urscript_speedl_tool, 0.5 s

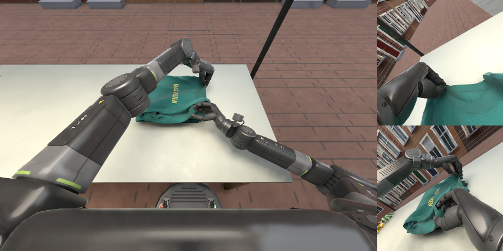R 24 439 341, -96 20 17, 17 -4 99, 24, tips 16 28 124, 21 68 125, 4 66 126, -14 67 123, -28 78 110. L 91 454 547, 8 100 3, -93 9 -34, 0, tips 16 -40 125, 22 -50 126, 5 -47 125, -13 -47 122, -28 -49 110. Base. Head 0 54. Camera 1326, 0 85 52, 100 0 0

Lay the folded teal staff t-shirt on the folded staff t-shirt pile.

speedl(in_tool([-0.003, -0.011, -0.007, 0.00, 0.00, 0.00]), a=5) # right
rq_move(159) # right
set_thumb([0.000, 0.000, 0.000]) # right
set_index([0.000, 0.000, 0.000]) # right
set_middle([0.001, 0.007, -0.001]) # right
set_ring([0.001, 0.001, -0.001]) # right
set_little([0.002, -0.006, 0.000]) # right
speedl(in_tool([0.000, 0.000, 0.000, 0.00, 0.00, 0.00]), a=5) # left
rq_move(255) # left
set_thumb([0.000, 0.000, 0.000]) # left
set_index([0.000, 0.000, 0.000]) # left
set_middle([0.000, 0.000, 0.000]) # left
set_ring([0.000, 0.000, 0.000]) # left
set_little([0.000, 0.000, 0.000]) # left
set_base([0.000, 0.000, 0.000])
set_head([0.00, 0.00])
